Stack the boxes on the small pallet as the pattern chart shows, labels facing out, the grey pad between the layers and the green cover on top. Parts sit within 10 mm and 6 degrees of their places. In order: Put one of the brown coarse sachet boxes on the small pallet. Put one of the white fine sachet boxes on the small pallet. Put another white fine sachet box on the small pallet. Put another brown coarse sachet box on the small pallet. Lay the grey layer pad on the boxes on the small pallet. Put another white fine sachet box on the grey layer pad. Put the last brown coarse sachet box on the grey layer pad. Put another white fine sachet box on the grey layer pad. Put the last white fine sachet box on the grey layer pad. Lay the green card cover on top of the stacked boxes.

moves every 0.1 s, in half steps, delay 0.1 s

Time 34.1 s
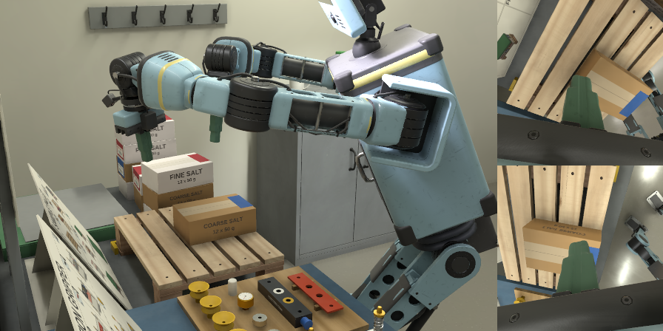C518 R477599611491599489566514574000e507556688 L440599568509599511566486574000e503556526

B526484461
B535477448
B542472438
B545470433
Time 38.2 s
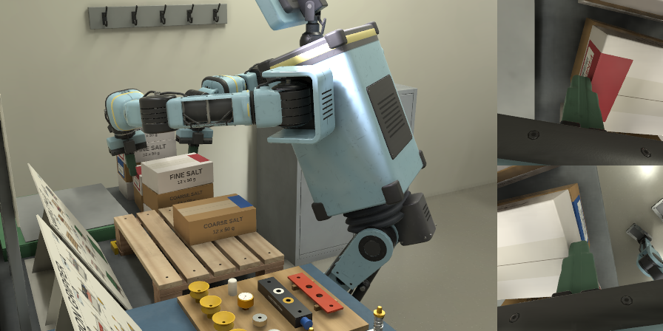C518 R452643690490599495590511543000e510579747 L407643668511599506589488544000e443577601

L515500510
hold
R485494494 L515496510501502494500
R485476494 L515478510
R487450491 L515452510e498472500
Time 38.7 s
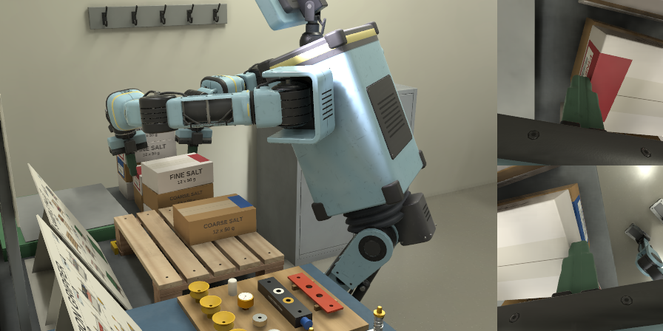C518 R451643689491599496590510543000e510579747 L407643668510599505589489544000e443577601

R489414491 L517418512e498456498
R489390493 L519396512e500450498
R489378493 L517384512e502446502
R489376491 L517380512
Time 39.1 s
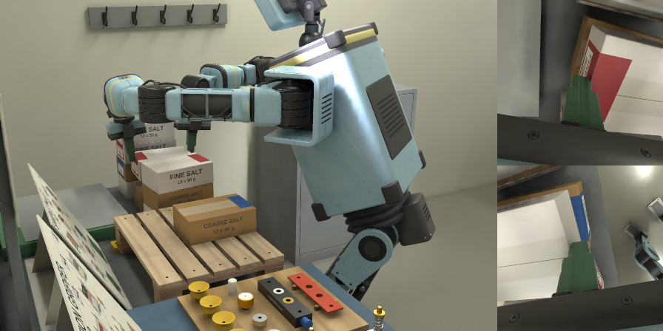C518 R451629689491600496590510543000e509572747 L407628668510599505589489544000e442569600

R489376491 L517380512
R489376493e503434492 L519380512
R490376497497496506500e505434489 L519380512504500496500
R491382505495490509500e507442493 L526384513504494496500
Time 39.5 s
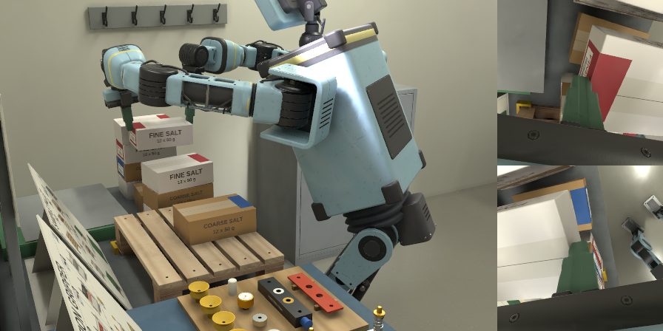C518 R451604689491600496590510543000e509558746 L407603668510599504589489545000e444558602

R492414533495474509500 L542416519503476494500
R491452563497456506500 L559456526505460493500
R486482576497448506500 L570482532506450495500e499486474
R484494572495444507500 L574492536506446495500e502486478
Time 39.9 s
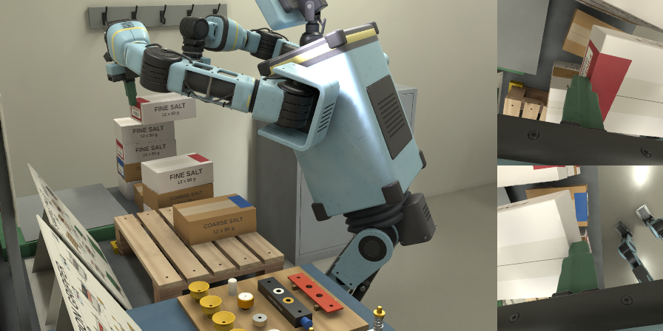C518 R451586700492600494577510563000e514552751 L413586670508599507576489564000e445548600

R486500568494442505500 L581498539506446495500
R485500562494442505500 L581498543508446495500
R482502554494442505500 L582498549508446497500
R480502551494442505500 L582500553508446497500
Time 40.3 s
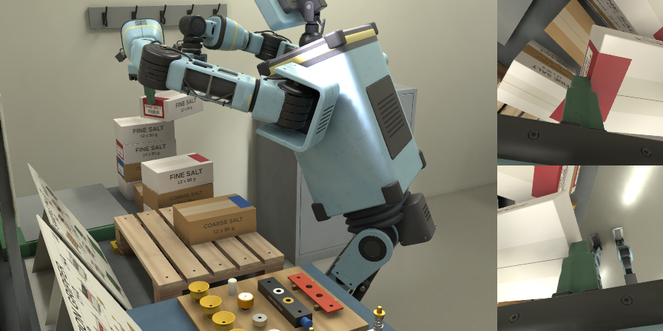C518 R449587716495599491550510586000e517554756 L425587674505599509547490588000e446547597

R481502544494440505500 L583500557508446497500e509478523
R482502538494440505500 L581498561508446497500
R481502532494442503500e492496487 L580498565508446499500
R483500526494444503500 L574498568508448499500
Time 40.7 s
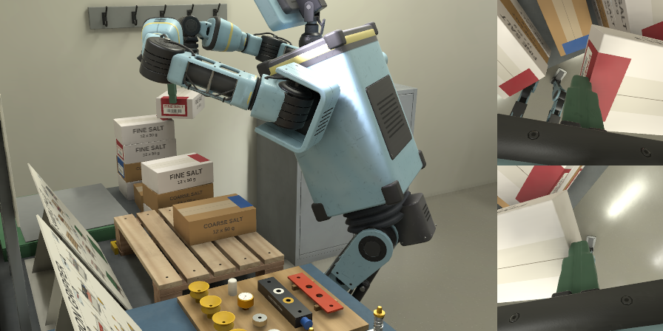C518 R446588730500599489510511599000e517556756 L441588683501599510508490599000e447543601

R488500515494452501500 L559498562508456501500
R490500503494464501500 L542498550508468501500
R495498491494478501500 L522496534508482501500
hold
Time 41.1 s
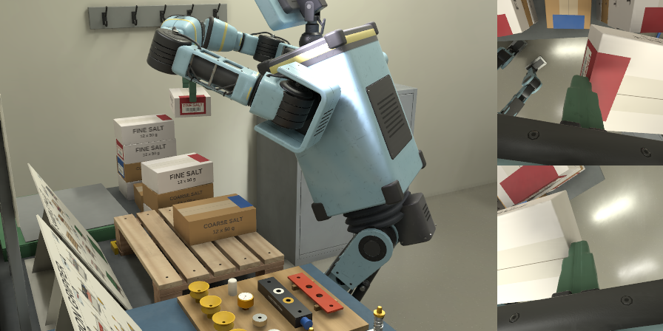C518 R443589739503599489478511597000e515555753 L454589693497600509476490596000e450539611

hold
hold
hold
B500500501
B500499506
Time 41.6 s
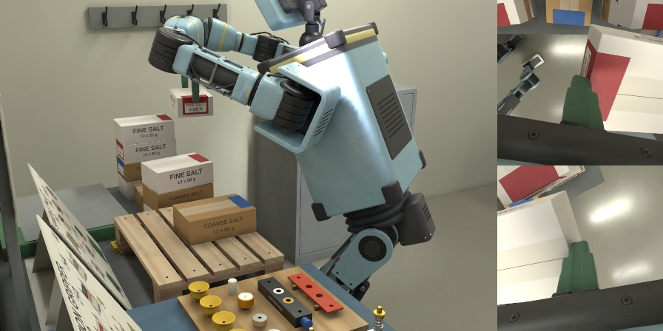C518 R442589739504599489475511596000e514555753 L455589693497600509473490596000e451539612

B500497514
B501495522
B502494529
B502492537
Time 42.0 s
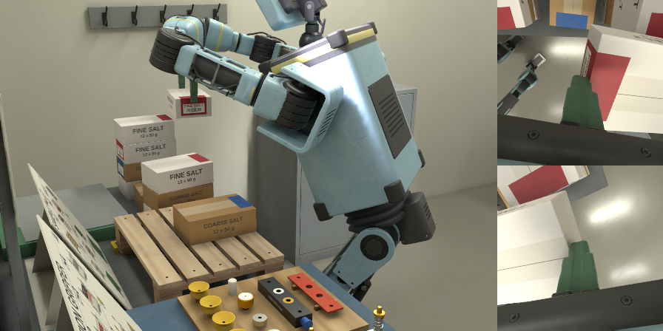C518 R439589735504599490471511595000e510555752 L454589690497599509469490595000e452539608

B502491544
B502490550
L495492513508500503500 B503489555
B504487561
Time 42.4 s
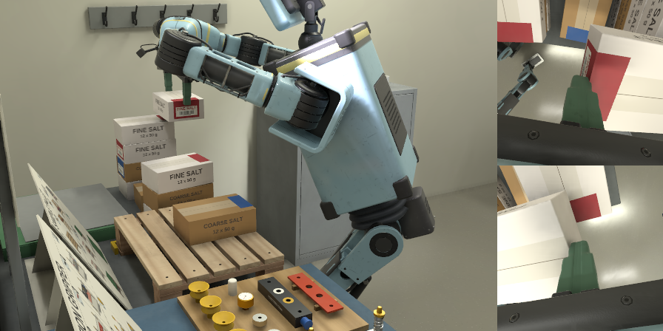C518 R429589722505599490459511591000e498555747 L449589679495599509457490590000e458539598

B504486567
B504485571
B504484575
B504484578
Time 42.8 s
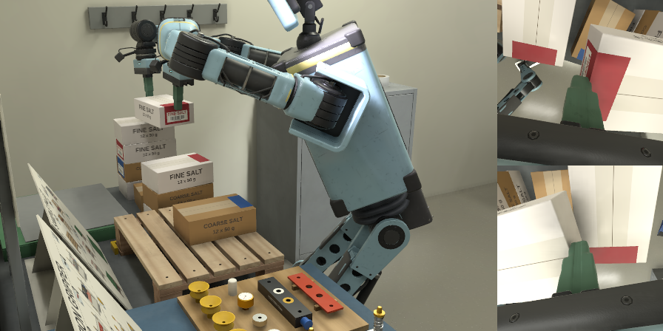C518 R417589699507599491442511581000e479555738 L445589661494599508440490579000e470539583

B504484580
B505483581
B505483583
B505483583
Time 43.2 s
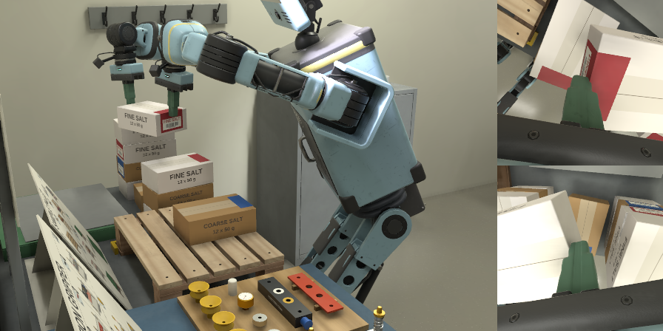C518 R408589665509599494422511562000e455555716 L445589636491599506421489560000e494539566

B505483582
B505483581
B504484579
B504484577
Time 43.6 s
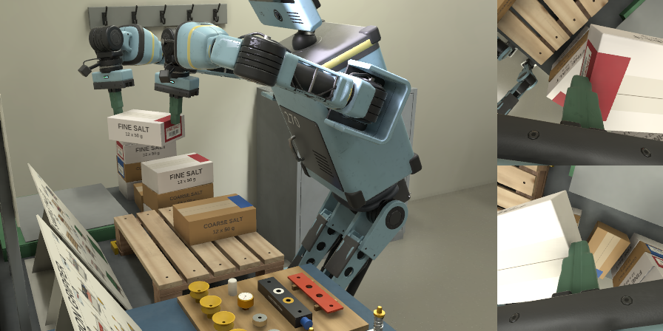C518 R408589636510599496411511543000e444555700 L451589616490599504410489542000e510539560

B504485573
B504486569
B504487564
B503488560
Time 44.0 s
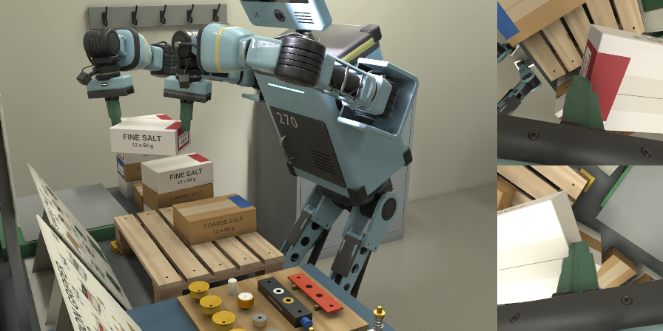C518 R414589608511599498403511522000e436555678 L460589598490599502403489520000e531539556

B503489554
B502490547
B502491540
B502493534
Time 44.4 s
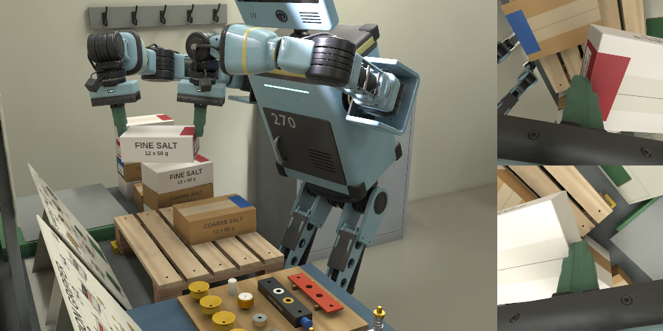C518 R423589588511599500401511506000e432555661 L470589586489599500401489504000e547539556

B501495527
B501496519
B500498511
hold
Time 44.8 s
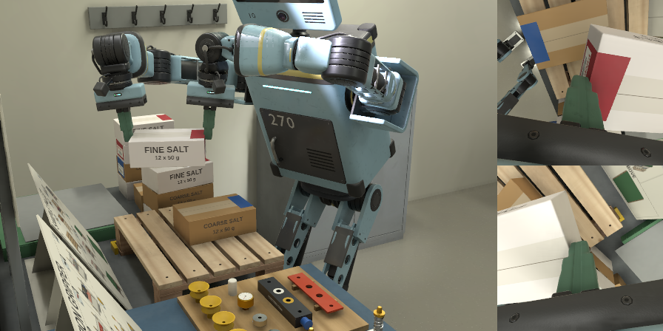C518 R429589578511599501401511497000e432555651 L476589580490599499401490495000e555539558

hold
B500499501
B501499503
B501499505
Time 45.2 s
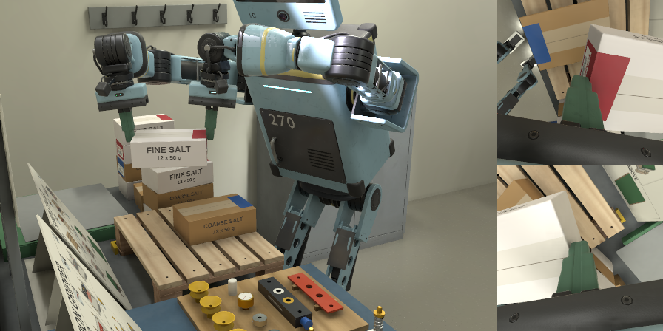C518 R429589578511599501401511497000e432555651 L477589580490599499401490495000e555539558

B500499506
B500498506
B500498507
B500498509
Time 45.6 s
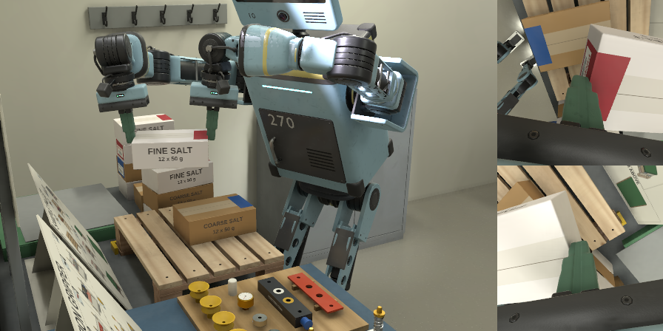C518 R430589576511599501401511495000e432555650 L478589579490599499401490493000e557539558

B501498510
B501498510
B500498511
B500498512
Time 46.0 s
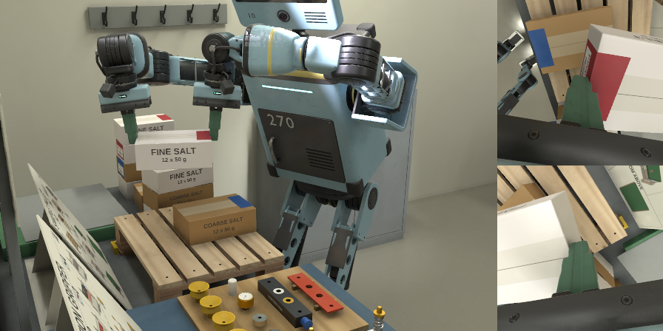C518 R432589573511599501401511492000e432555647 L479589578490599499401490490000e559539559

B501497513
B501497514
B501497515
B501497515
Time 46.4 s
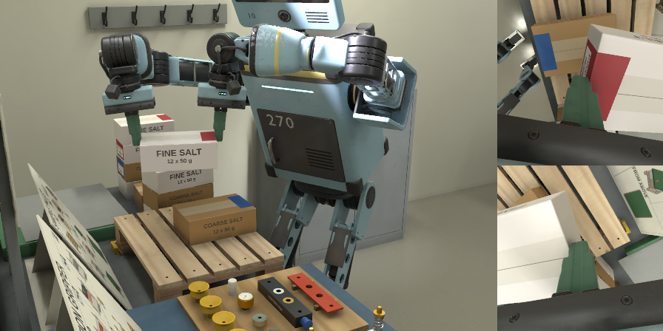C518 R436589569511599502401511488000e432555643 L482589575490599498401490486000e563539560

B500497516
B500497516
B501496517
B501496517
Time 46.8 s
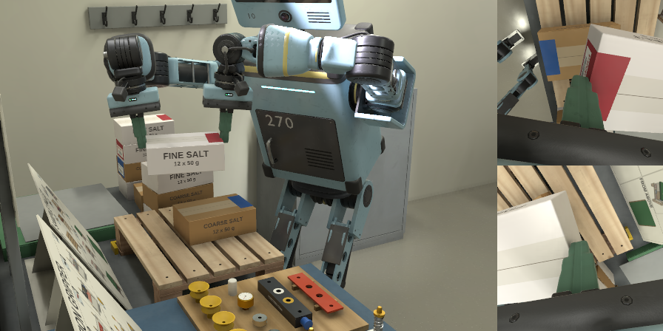C518 R440589564511599502402511484000e432555638 L486589573490599498402490482000e568539561

B501496518
B501496518
B501496518
B501497517
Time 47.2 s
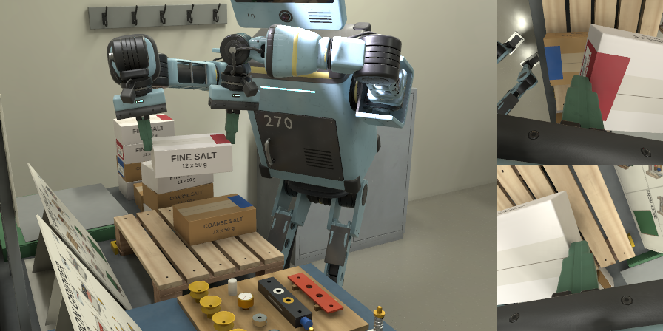C518 R444589559511599503403511478000e433555632 L490589570490599497403490476000e572539563

B501497517
B501496518
B500496518
B500496518
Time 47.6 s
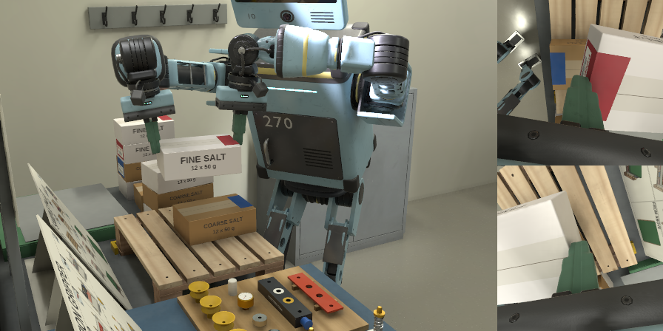C518 R449589554511599504404511473000e434555626 L495589568490599497405490471000e577539565

B501496517
B501497517
B501497516
B501497516
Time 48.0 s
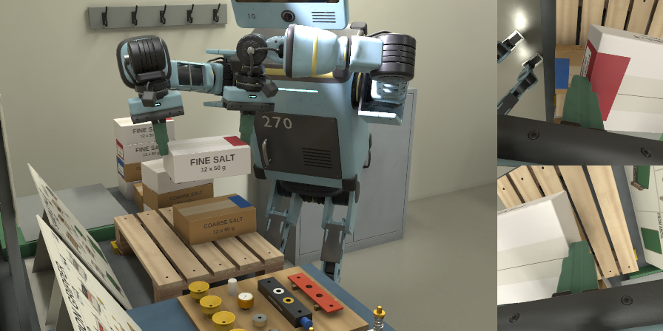C518 R454589550510599504406511468000e436555621 L499589566490599496406490466000e581539567

B501497515
B500497514
B500497514
B501497513
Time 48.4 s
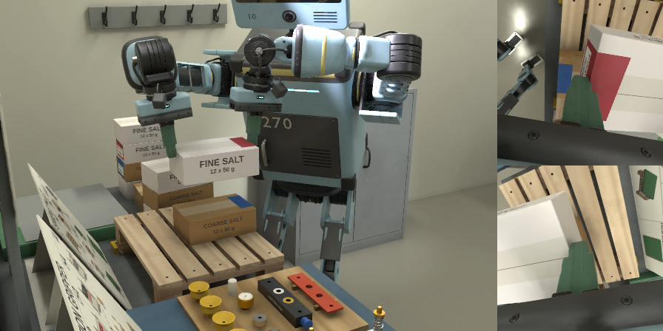C518 R459589546510599505407511464000e437555616 L503589564490599496408490462000e585539569

B501497512
B500498512
B500498511
B501498510
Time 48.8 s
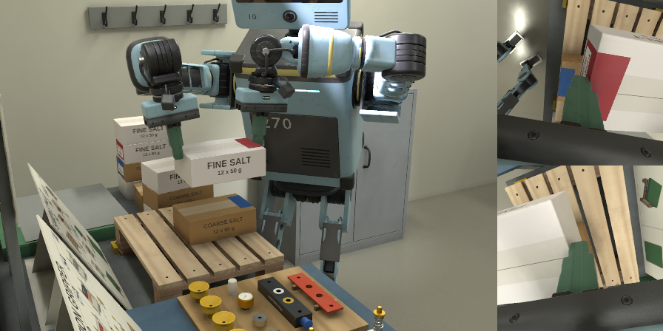C518 R463590543510599505409511460000e439555613 L506589563491599496410490458000e588539571

B501498508
B500498507
B500499506
B500499506
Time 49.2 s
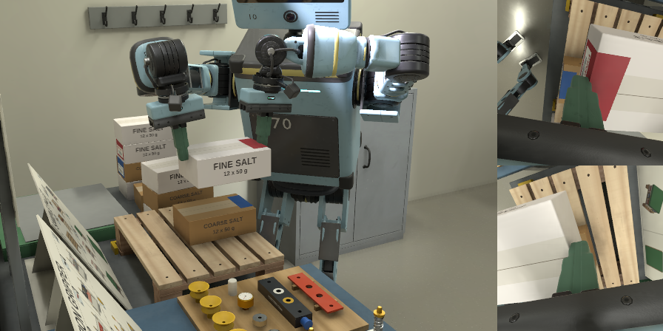C518 R466590541510599505410511458000e439555610 L509589562491599495411490456000e590539573

R521494508 B500499505
hold
B500500502
hold
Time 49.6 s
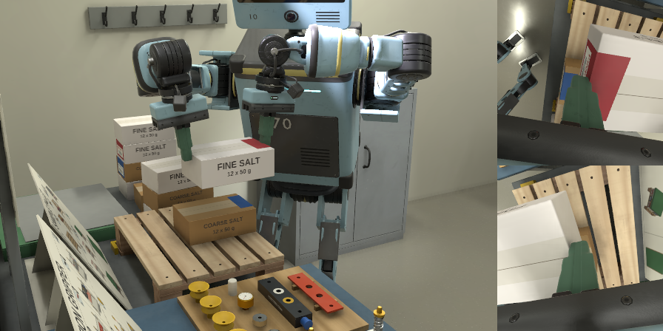C518 R468589541510599505411511457000e440555609 L510589562491599495411490455000e591539573

hold
hold
hold
R510518503502500498500 L500516498498502504500
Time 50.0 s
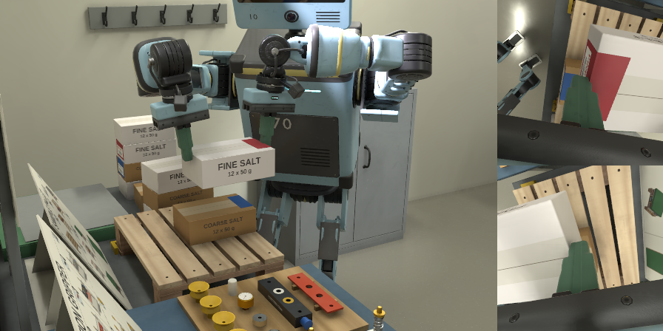C518 R468589541510599505411511456000e440555609 L510589562491599495412490455000e592539573

R520542502501498494500 L501538494497502506500
R526570501 L503566488497502506500
R528586499501500494500 L502584486497504506500
R526592499 L502592486e515542486
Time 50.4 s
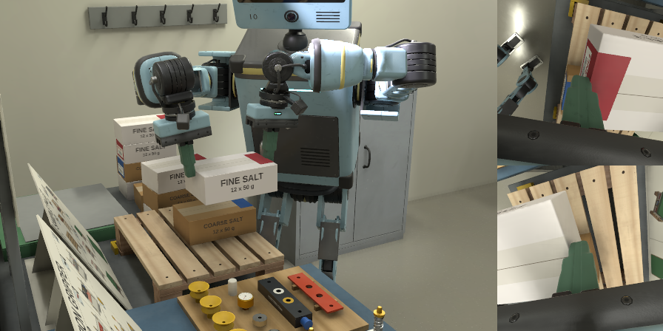C518 R470601540510599505411511456000e439560608 L512600561490599495411489456000e594543572

R522588502502500496500e498544498 L501586488497502506500
R519580504e500538500 L497576492
R517570504e500534502 L491568495
R515574506 L490570497
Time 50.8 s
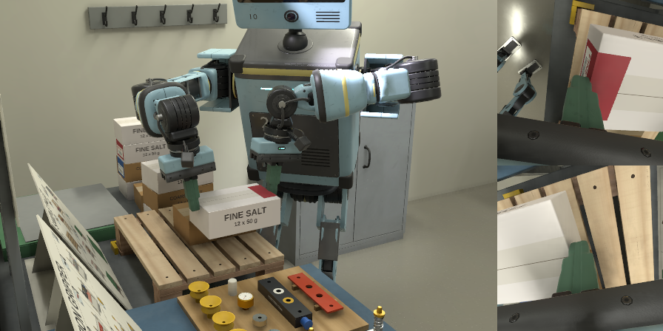C518 R471620539510599505410511457000e438570608 L514620560489599495410488457000e596552569

R513566507 L489562495
R511550511 L488546499
R510534515 L487530506
R512518513 L486516504
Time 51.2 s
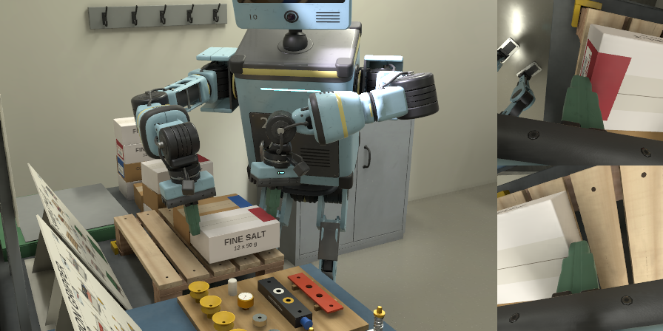C518 R471634540510599505410511457000e436579609 L514634561490599495410489457000e594561568

R513510509 L488508499
hold
R515500506 L489496495
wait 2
R506500503504500496500 L496496496
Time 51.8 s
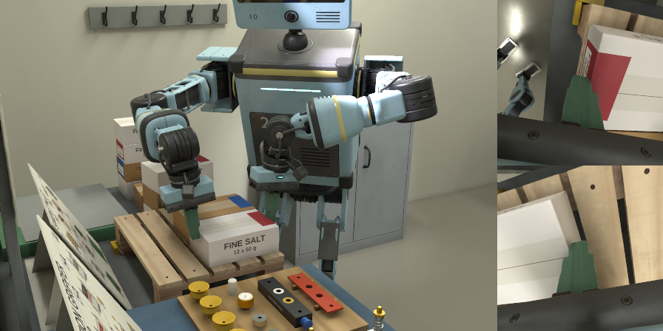C518 R470635541510599505410511457000e436580610 L513635562489599495410488457000e594562568

R498498500 L502494500498502504500
R490492497502502496500 L508488503
R485480496 L515478504
R485452496 L513452505
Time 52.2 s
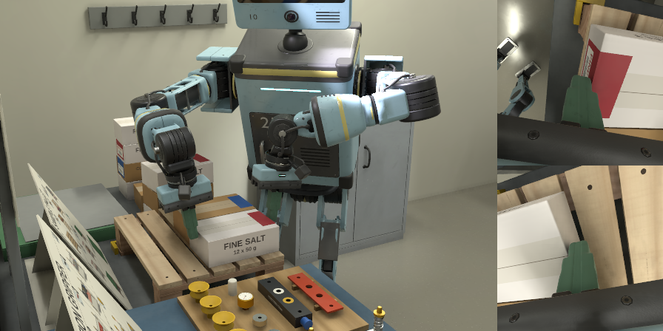C518 R469634540512599505410513458000e436580610 L515634562488599495410487458000e596561568

R490426501 L505428509
R483424524500496500500e468460516 L492428535500498500500
R471442550500492500500e443470531 L477446565500494500500
R461466569500492500500e427488546 L461466587500492500500e457464509
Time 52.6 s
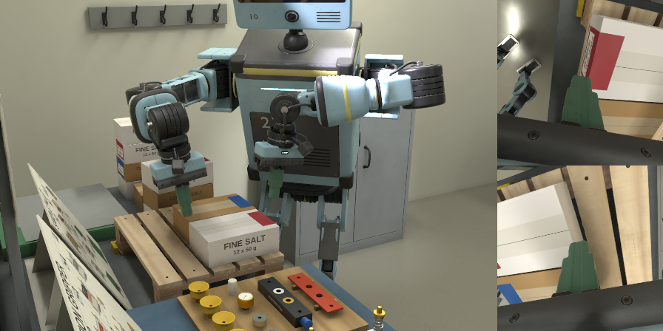C518 R466620543512599506411513457000e433573611 L515620567487599494411486457000e598555569

R457482581502490500500e424500557 L455484598500490500500e441470509
R457490583502490500500e427502563 L453490602500490500500e431476512
R459492583502490500500 L455492602500490500500e427480514
R461494581502490500500 L459492599500490500500e425484516
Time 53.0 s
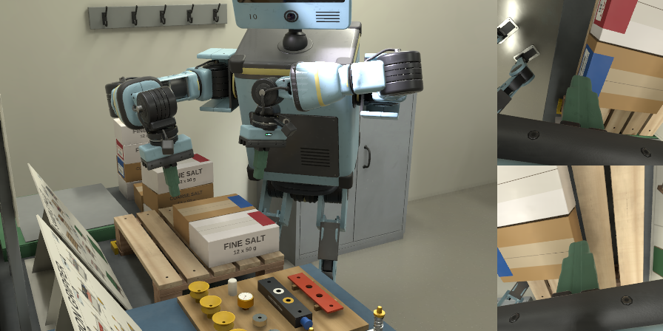C518 R456616560512599506414513451000e417572623 L505616589488599493414486451000e586548571

R464492572500490498500 L460492591500492500500e428482522
R472494555 L469494568502494500500
R482496536502496500500 L479496545502496500500
R492502517 L492500521
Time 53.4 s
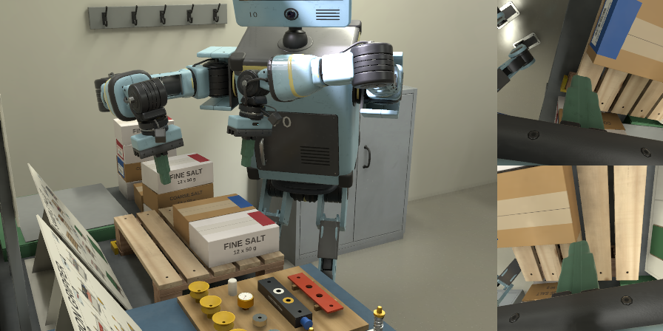C518 R449615574512599507417514446000e406571636 L497615606489599492417486446000e571544575

R498500504
hold
hold
hold
B497497500
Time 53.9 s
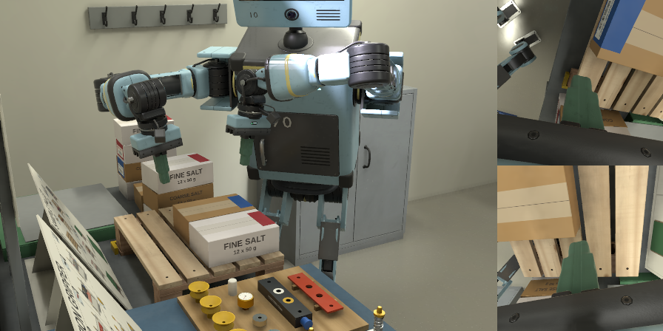C518 R449615575512599508418514445000e405571637 L497614608489599493417486445000e569544576

B491491500
B484485501
B477479501
B472474501
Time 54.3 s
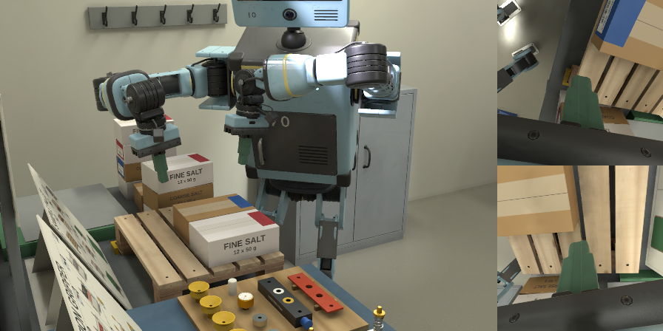C518 R447615579512599508418514445000e402571641 L495615611488599493417486445000e567544580

B469470502
L498500500 B466467502
B464466502
B463465502
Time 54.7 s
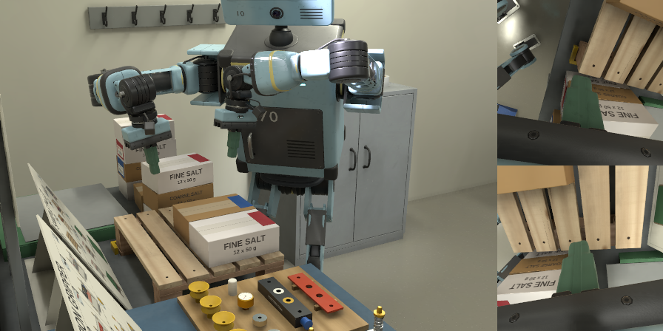C518 R437615597512599508418514445000e391571662 L485615630489599493418486445000e556544601

B464466502
B466468501
B469471501
B473475501
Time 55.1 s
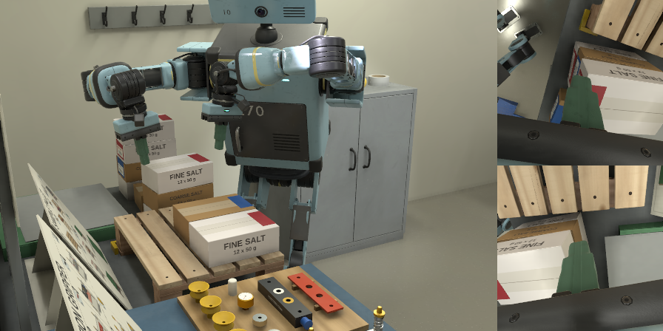C518 R428615614512599508418514444000e384571675 L476614647489599492418486445000e549544616

B479479501
B485485501
B491491501
hold
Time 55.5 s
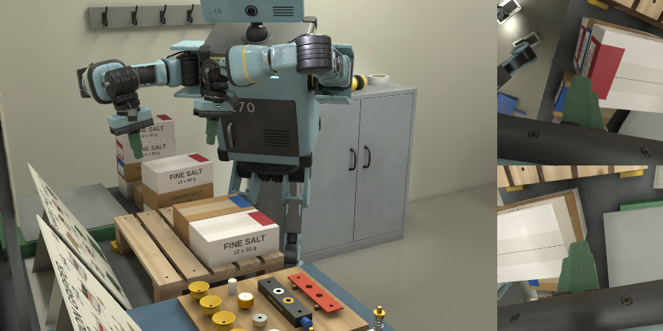C518 R422615626512599508418514444000e377571687 L469614659489599492418486444000e542544628

hold
hold
hold
hold
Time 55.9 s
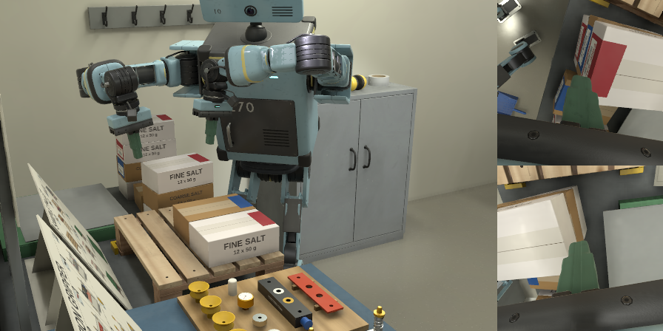C518 R422615626512599508418514444000e377571688 L469615659489599492418486444000e542544629

hold
hold
hold
R503522506500504500500 L502522496500504500500
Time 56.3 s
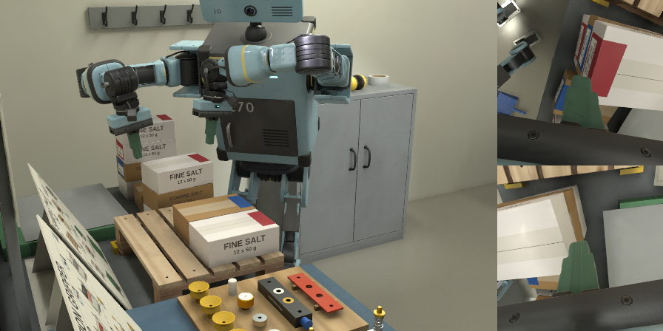C518 R422615626512599508418514444000e377571688 L469615659489599492418486444000e542544629

R506544513500508500500 L501546492500508500500
R508556513500506500500 L499556490500506500500
R511552511500504500500 L493552491
R515534512 L487534489500502500500
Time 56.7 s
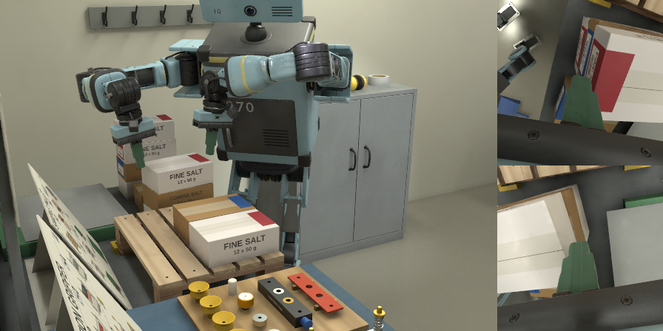C518 R423624629512599507416514447000e376575689 L469624657488599493416486447000e542549627

R518514514 L483512488
R519502512 L481502488
R519500510 L481500490
R517500510
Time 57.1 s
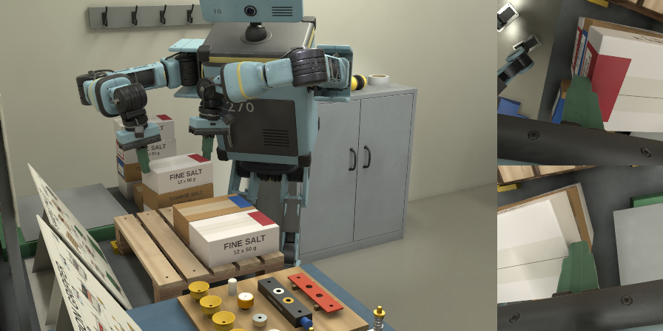C518 R426627631511599507415512448000e376577690 L466627656490599494415488448000e539553627

R517500508
hold
L485500492497500506500
hold
hold
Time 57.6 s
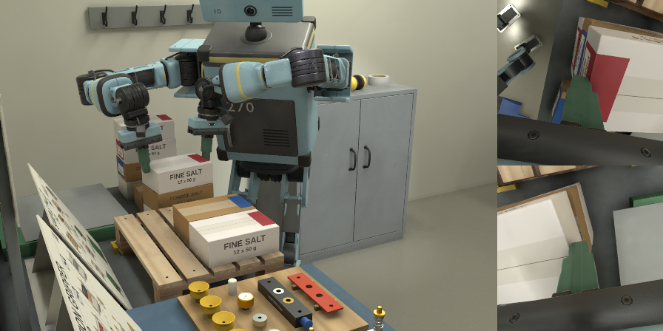C518 R426627631509599506415511448000e376577690 L466627655491599494415489448000e539553628

R515480506 L485480494
R517460504 L487458489e508472503
R523436493e510470481 L495432474
R532428478503500494500e522466465 L505424457497502506500
